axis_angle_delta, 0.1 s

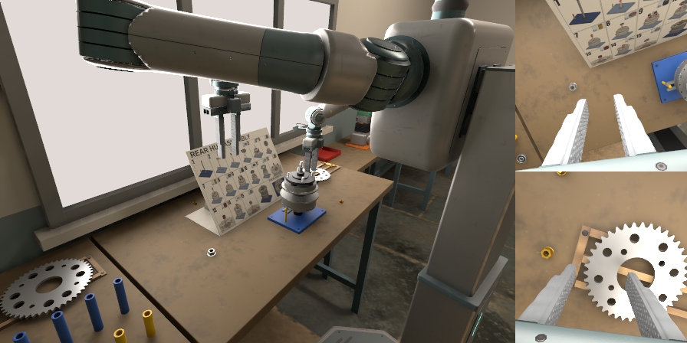R 570 -217 51, 0 0 -100, 32 -95 0, 68. L 438 317 298, 0 0 -100, -1 -100 0, 36. Base. Camera -228 752 579, 71 -58 -40, -63 -78 1

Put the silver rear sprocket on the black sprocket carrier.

right position: 0.0 0.0 -2.1
left position: 0.0 0.0 0.0
base: 0.0 0.0 0.0
